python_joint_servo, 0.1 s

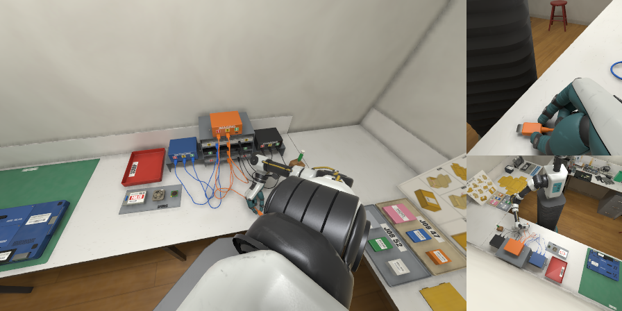R joints -19 51 85 100 -91 -66, 144 -372 16, -57 26 -78, 41 91 1, 5, tips 16 32 124, 16 59 125, 6 44 70, -10 40 61, -21 40 55. Torso joints 447. Base. Head -50 48. Camera 40 -66 748, 43 -51 -75, -77 -64 0
arm.servo_j([-0.327, 0.884, 1.489, 1.741, -1.582, -1.144])
arm.gripper.move(0.005)
arm.move_thumb(0.016, 0.032, 0.124)
arm.move_index(0.016, 0.059, 0.125)
arm.move_middle(0.006, 0.044, 0.070)
arm.move_ring(-0.010, 0.040, 0.061)
arm.move_little(-0.021, 0.040, 0.055)
torso.move(0.447)
base.move(0.000, 0.000, 0.000)
head.move(-0.871, 0.838)

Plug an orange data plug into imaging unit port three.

arm.servo_j([-0.333, 0.892, 1.497, 1.750, -1.577, -1.140])
arm.gripper.move(0.000)
arm.move_thumb(0.016, 0.042, 0.121)
arm.move_index(0.017, 0.049, 0.122)
arm.move_middle(0.006, 0.044, 0.067)
arm.move_ring(-0.010, 0.040, 0.058)
arm.move_little(-0.020, 0.040, 0.054)
head.move(-0.868, 0.839)
